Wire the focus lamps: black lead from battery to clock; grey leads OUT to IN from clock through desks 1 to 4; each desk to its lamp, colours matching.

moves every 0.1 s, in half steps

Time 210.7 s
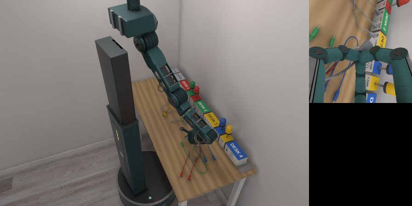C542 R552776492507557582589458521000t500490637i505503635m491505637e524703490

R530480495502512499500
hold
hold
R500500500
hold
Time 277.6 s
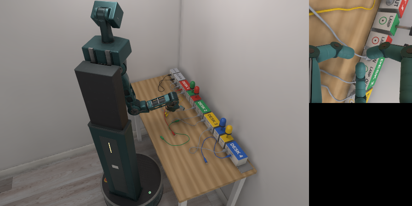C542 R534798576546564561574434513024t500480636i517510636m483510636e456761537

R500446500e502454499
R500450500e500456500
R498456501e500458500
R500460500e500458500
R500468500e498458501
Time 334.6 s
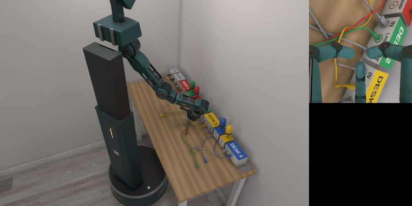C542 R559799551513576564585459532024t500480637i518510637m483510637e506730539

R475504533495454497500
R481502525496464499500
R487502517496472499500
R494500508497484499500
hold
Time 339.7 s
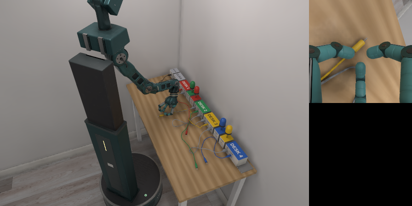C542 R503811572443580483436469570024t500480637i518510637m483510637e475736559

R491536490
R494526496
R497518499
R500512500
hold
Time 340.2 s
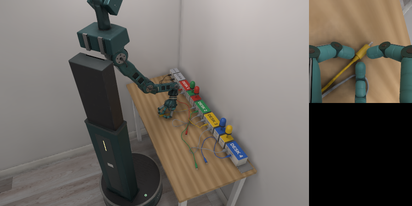C542 R502817571442580482436469570023t500480636i518510637m484509636e476735560

Rt500502500i497498500m501499501
Rt500504500i495497500m503498501
Rt500505500
Rt500504500i495497500m504498500
Rt500504500i495497500m504498500
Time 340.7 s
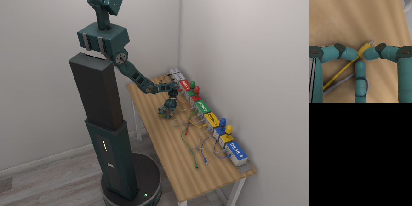C542 R502817572443580483435469570013t500485636i512507637m486508636e476735560

Rt500504500i495497500m504498500
Rt500504500i495497499m504498500
Rt500499500i499500499m504498500
Rt500499500m504498500
Rt500501499i499499499m501500499
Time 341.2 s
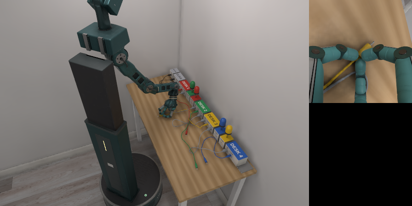C542 R502817571443580483436469570007t500487637i509505636m490506637e476735560

Rt500505498i495497497m504498497
hold
Ri495497497m504498497
Rt500505497i496498498m505497496
Rt500505496i496497498m506496496
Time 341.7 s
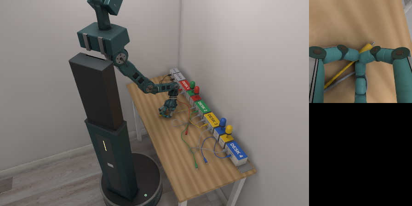C542 R502817571443580483436469570003t500489637i505503633m490506636e476735560

R497500497t500506496i496498498m507496496
R499494496m508496495
R502484499t500507495i495497497
R508474506m509495494
R515466514t500508494i494497496m510494493
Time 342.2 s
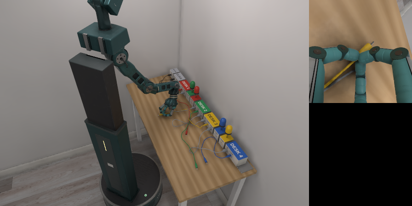C542 R503814572442580482436470570002t500489637i504502633m490506636e476735559

R521464519t500509494i494496495
R523464518i493496495m511494492
R519470515t500510493i492495494m512493491
R511482509
Rt500511492i490495492m513492489
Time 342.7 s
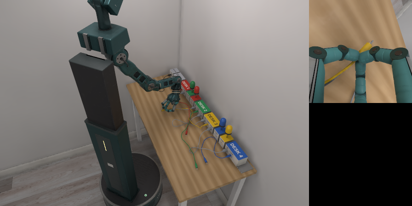C542 R507806575442580482436470571001t500489637i504502634m490506636e479733562

hold
Rt500512491i489494491m515492488
R500500500499502498500
R499498492499508496500t500513490i488493490m516491487
R498496480498514492500i487493489m517490486
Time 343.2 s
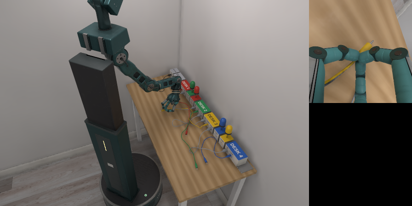C542 R507806574443581483438471573001t500490637i504502634m490506637e478733561

R496492461498524488500t500514489m517490485
R495490445497534484500t500515489i486492488m518490484
R492490425498542482500t500515488i486492487m519489483
R494490410498548480500t500516488i485491486
R494490397497552478500t500516487i484491485m520489482
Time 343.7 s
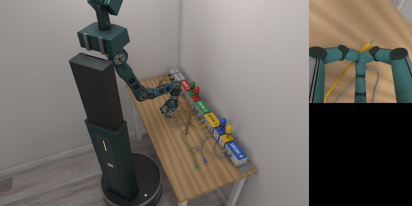C542 R506804557454589501464481591001t500490637i504502634m490506637e468741548

R496490392497554478500t500517487m520488481
R496488390499556477500t500517486i483490484m521488480
R498486391500556479500t500518485i483490483m522487479
R502486394500556479500i482490482m522487478
R505484398502556480500t500519484i482489481m523487477
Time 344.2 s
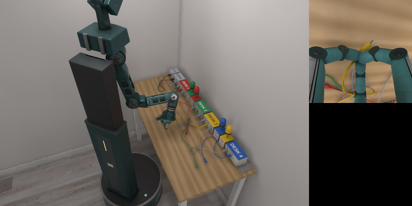C542 R507801529478596519510483598001t500490638i504502634m490506637e456745535

R508482403504556480500
R510482408506556479500t500520483i481489480m524486476
R514484420506552481500i480489479m524486475
R516486434507546483500t500521482i480488478m525486474
R516488453506536486500
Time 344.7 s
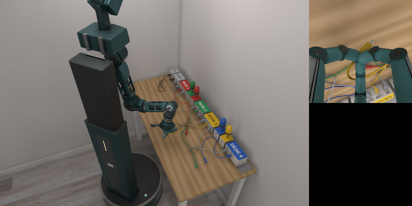C542 R511797508506595529549472582000t500490638i504502634m490506637e454745530

R513492468503526491500t500518485i483490483m522488479
R508496485501514496500
R503498497499506498500
hold
hold
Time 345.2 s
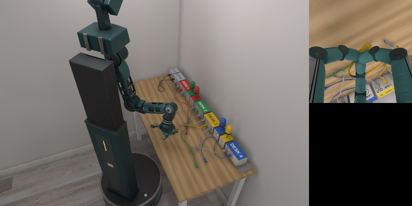C542 R512796506512595529555469577000t500490638i504502634m490505637e455745528

hold
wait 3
B501500505
B502500515
R500500500 B504500528
B506500539
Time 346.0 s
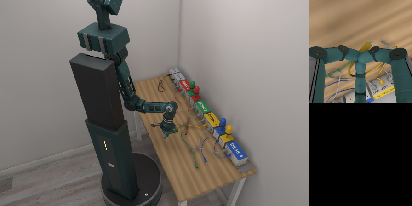C542 R513796509511595530552469579000t500490638i504502635m491505637e455745530

R501500502 B508500549
B510500558
B511501566
R499500503 B512501573
B512501578
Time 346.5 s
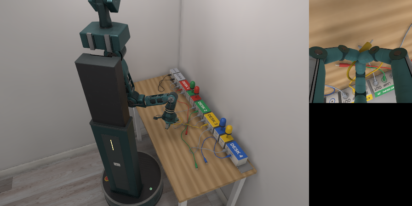C542 R515796532504595531534469589000t500490638i504502635m491505637e453745540

B513501580
B513501582
R500500500 B514501583
B513501582
B513501577
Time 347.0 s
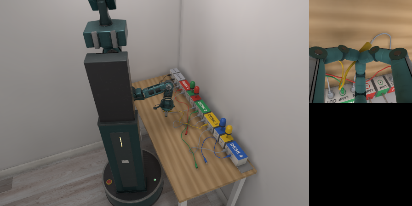C542 R509796562495595531507469595000t500490638i504502635m491505637e448745551

B512501573
B511501566
B509501559
B508501549
B506501540
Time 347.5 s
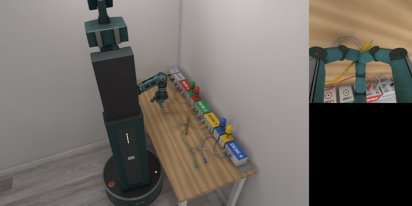C542 R498796584488595529485469594000t500490638i504502635m491505637e442745559

R501500497 B505500529
B503500518
B500500507
B492500501
B480500500
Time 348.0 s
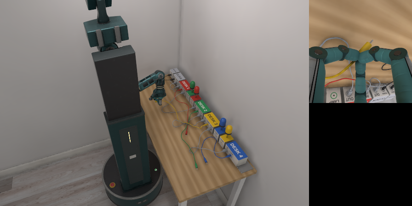C542 R495796588487595528479470593000t500490638i504502635m491505637e440745560

R503498495503500501500 B466500500
B455500501
B445500501
R501500496 B438500501
B434500501
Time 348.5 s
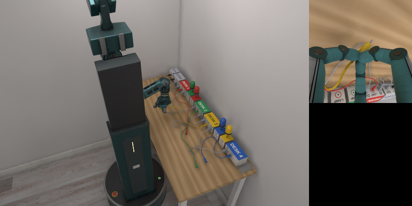C542 R503796568486595529479469593000t500490638i504502635m491505637e449745537

B435500501
B438500501
B443500501
B452500500
B463500500
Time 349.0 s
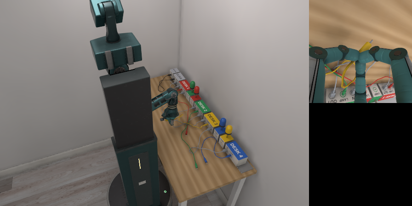C542 R515796536486594529479468592000t500490638i504502635m491505637e459745508

B475500500
hold
B498500494
B501500482
B500500466
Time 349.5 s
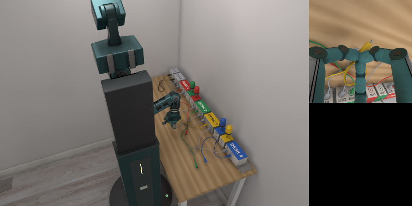C542 R517796529486595529481469593001t500490638i504502635m491505637e462745502

B500500453
R504500494500500500500 B500500442
B500500433
B500500427
B500500423
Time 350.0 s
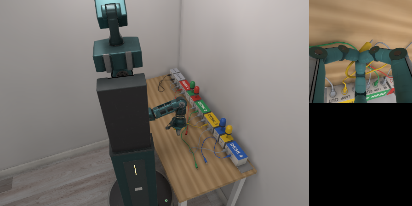C542 R527796514493595531501469595000t500490638i504502635m491505637e467745500

B500500422
R499498498 B500500423
B500500427
B500500433
B500500442
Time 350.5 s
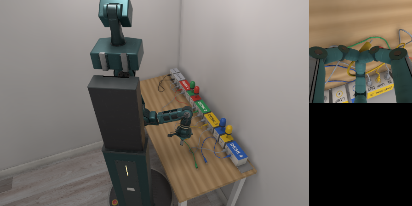C542 R534796493502595532526469591001t500490638i504502635m491505637e473745496

B500500454
B500500467
R501500502 B500500481
hold
hold
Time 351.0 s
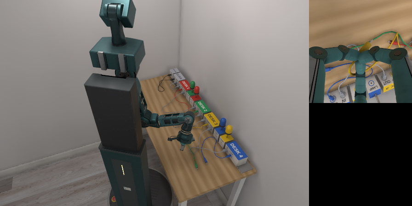C542 R536796485505595532536469588001t500490638i504502635m491505637e475745494

hold
B500500500
hold
hold
R500504500
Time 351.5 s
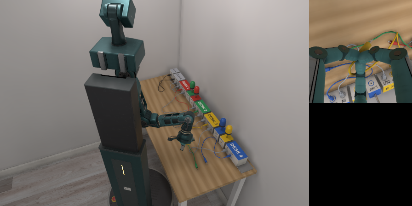C542 R536796485505595532536469588001t500490638i504502635m491505637e475745494

R500516500e500516500
R500532500e500534500
R500542500e500544500
R500540500e500544500
R500532500e500534500
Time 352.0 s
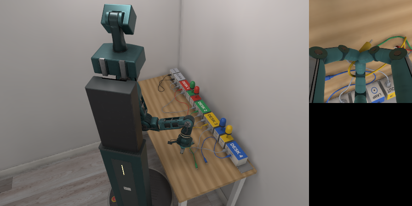C542 R536805485505595532536469588001t500490638i504502635m491505637e475753494

Re500518500
hold
hold
hold
hold
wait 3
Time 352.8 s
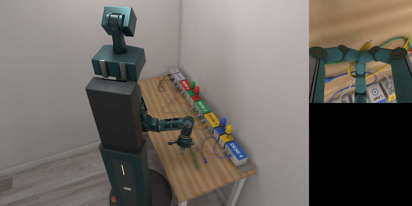C542 R536806485505595532536469588001t500490638i504502635m491505637e475755494

R508498493503510497500
R518496486508520493500
R532494481513532489500
R543492482518542486500
R553490487523550486500
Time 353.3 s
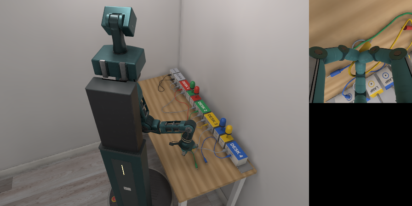C542 R544804482522590538553456572001t500490638i504502635m491505637e477755492

R561488493527556487500
R563488501528558489500
R563486507529558491500
R561484512530556495500
R557484513529554499500
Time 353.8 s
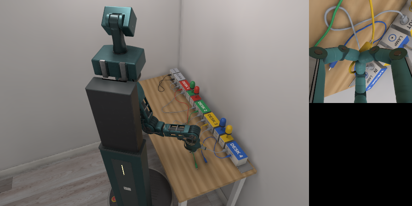C542 R561800483549577541575438524001t500490638i504502635m491505637e484753488

R552484512530554503500
R551482515530554507500
R549480516530552509500
R547480516529552512500
R545480515530552514500
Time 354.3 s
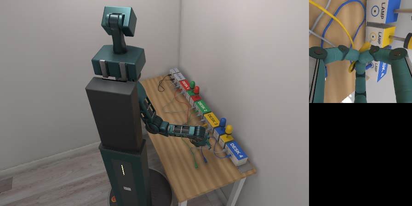C542 R574795487562571533579445471001t500490638i504502635m491505637e490750485

R542482514530550514500
R536486514527546512500
R529488512523540512500
R520492508518532511500
R514494506515524508500
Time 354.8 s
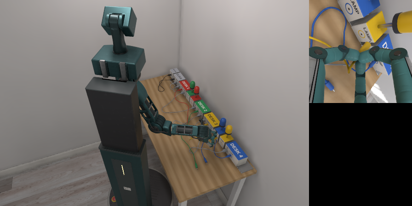C542 R582792490565572525567462436001t500490638i504502635m491505638e494749485

R508498504
hold
hold
hold
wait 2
R495522497
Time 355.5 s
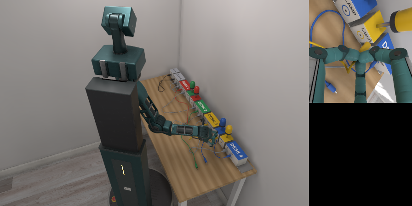C542 R583792490565572525564465432001t500490638i504502635m491505638e494748485

R491546497
R488556495
R488554495
R488556495
R488552495
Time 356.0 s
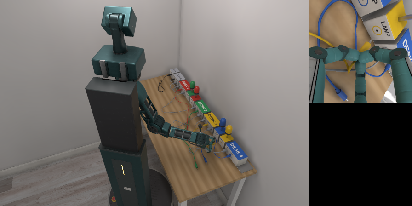C542 R580807489565572525565465432001t500490638i504502635m491505638e492749485

R493532498
R497512499
hold
hold
hold
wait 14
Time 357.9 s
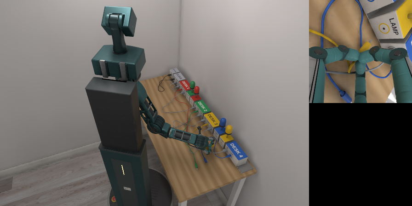C542 R579810489565572525564465432001t500490638i504502635m491505637e492749485

hold
hold
hold
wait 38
R510500505503504491500
R520500508507506483500
